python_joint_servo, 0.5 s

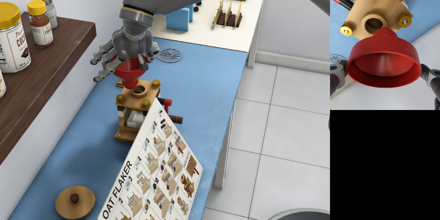R joints -28 44 -18 79 -30 54 -31, 768 89 271, 32 -33 -89, 73 68 1, 105, tips 0 -67 176, 30 106 172, 0 61 178, -30 99 175. Torso joints 907. Base. Camera 236 1090 1098, 28 -68 -67, -93 -38 -1
arm.servo_j([-0.486, 0.764, -0.319, 1.383, -0.520, 0.942, -0.548])
arm.gripper.move(0.105)
arm.move_thumb(0.000, -0.067, 0.176)
arm.move_index(0.030, 0.106, 0.172)
arm.move_middle(0.000, 0.061, 0.178)
arm.move_ring(-0.030, 0.099, 0.175)
torso.move(0.907)
base.move(0.000, 0.000, 0.000)

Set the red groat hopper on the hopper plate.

arm.servo_j([-0.541, 0.757, -0.372, 1.430, -0.538, 0.983, -0.428])
arm.gripper.move(0.090)
arm.move_thumb(0.000, -0.047, 0.176)
arm.move_index(0.030, 0.109, 0.169)
arm.move_middle(0.000, 0.030, 0.175)
